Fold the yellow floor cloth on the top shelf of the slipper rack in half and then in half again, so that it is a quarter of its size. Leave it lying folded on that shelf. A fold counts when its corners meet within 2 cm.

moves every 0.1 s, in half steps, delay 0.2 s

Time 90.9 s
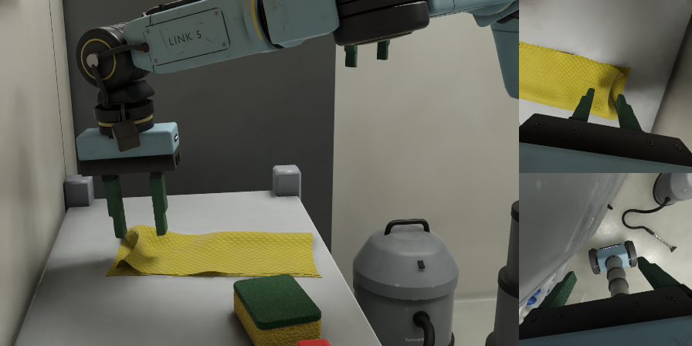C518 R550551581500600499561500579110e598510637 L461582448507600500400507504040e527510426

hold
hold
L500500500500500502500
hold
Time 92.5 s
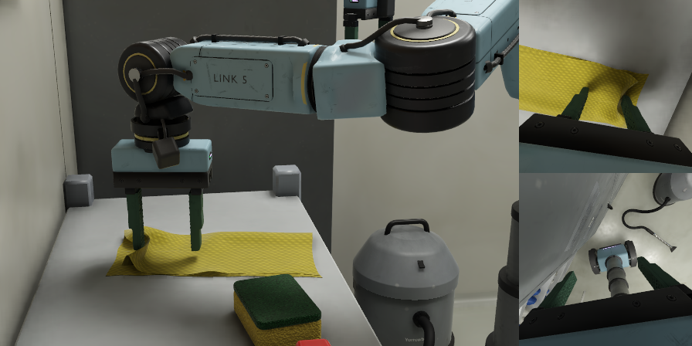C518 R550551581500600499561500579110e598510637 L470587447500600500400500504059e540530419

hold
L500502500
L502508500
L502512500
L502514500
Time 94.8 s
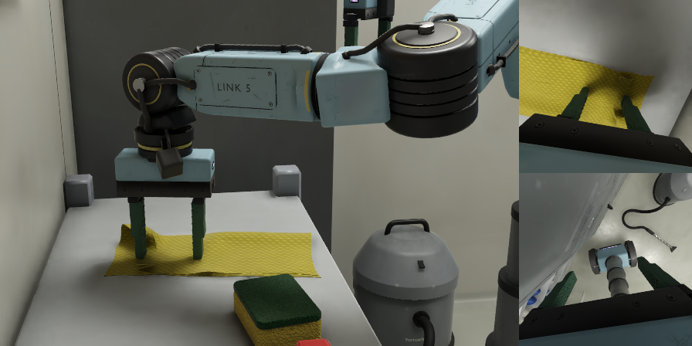C518 R550551581500600499561500579110e598510637 L470590447499600500400499504059e540531420

L506508498
L504508498500500498510
L504508498
L504508498500500500507
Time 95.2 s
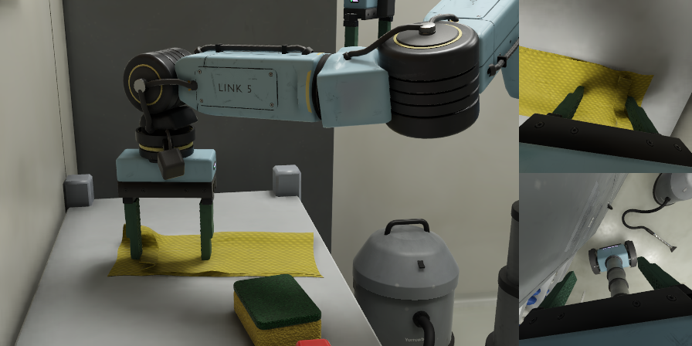C518 R550551581500600499561500579110e598510637 L470590447499600500400499504082e540531419

L506508498
hold
hold
hold
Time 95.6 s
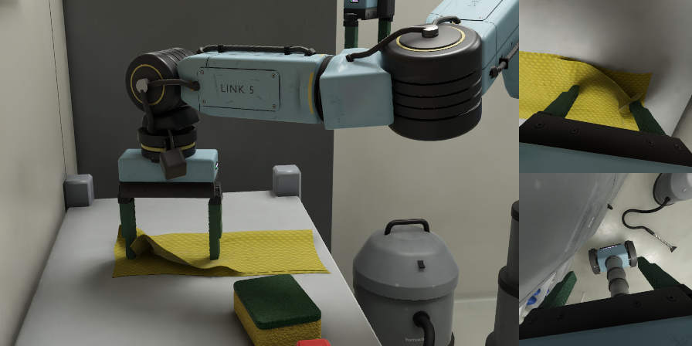C518 R550551581500600499561500579110e598510637 L471590447499600500400499504092e541532419

hold
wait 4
L502494498500498498500
L500480498
L492466496
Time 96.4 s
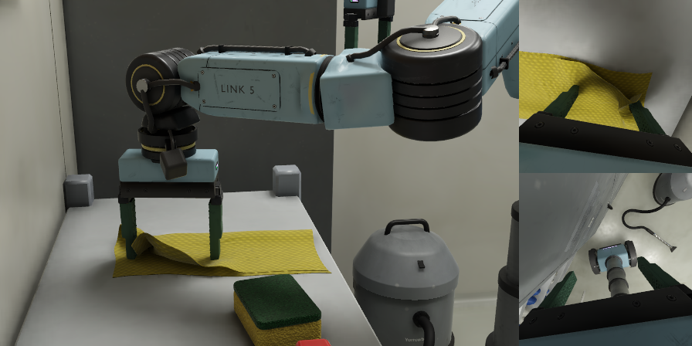C518 R550551581500600499561500579110e598510637 L471590447500600500400500504092e541532419

L482460493
L470472489
L462486487
L474496491
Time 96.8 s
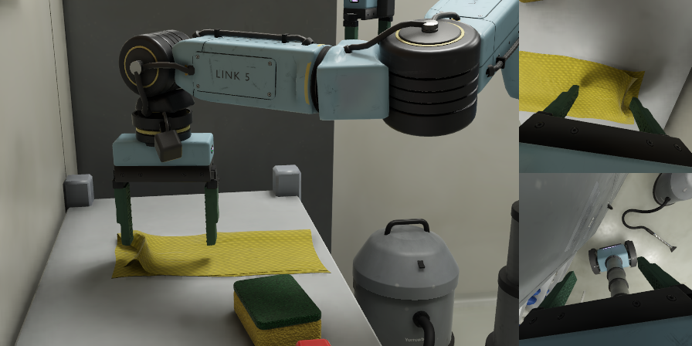C518 R550551581500600499561500579110e598510637 L470584446500600500400500503092e540530419

L490498496498500500500
L500500500
L500500500500500500500
L500502502500500500468
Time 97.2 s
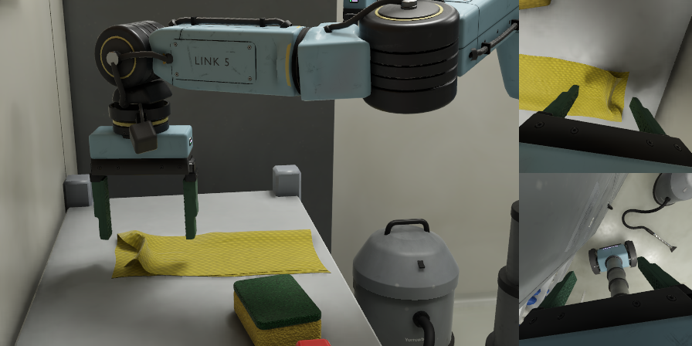C518 R550551581500600499561500579110e598510637 L464582444500600500400501503092e535525421

L498510512500494502500
L497516522502490504500
L505518522502488504500
L513518517500488502500
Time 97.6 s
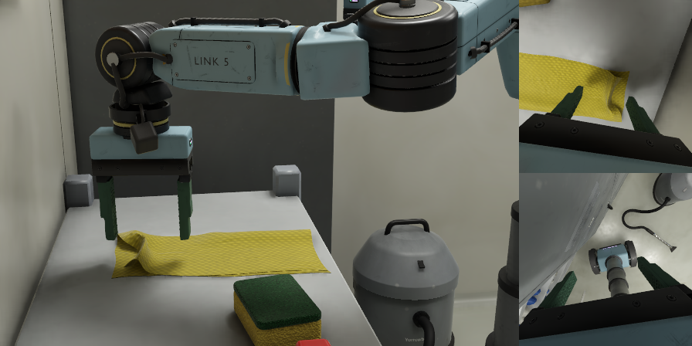C518 R550551581500600499561500579110e598510637 L464583446500600500400500500063e535525421

L522516511500492500500
L524510505
L524508501
L520506501
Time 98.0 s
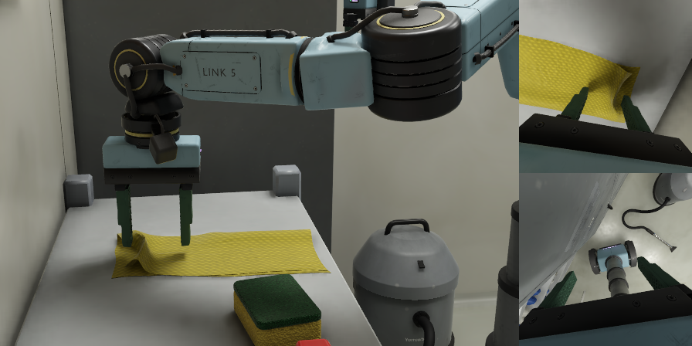C518 R550551581500600499561500579110e598510637 L467587449498600500400498493060e538529420

hold
hold
hold
hold
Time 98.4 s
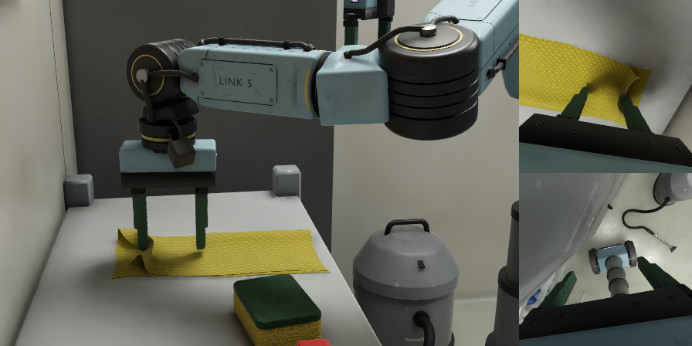C518 R550551581500600499561500579110e598510637 L470587449498600500400498493060e540531420

L502508500
L506518500
L506522500
L502522500
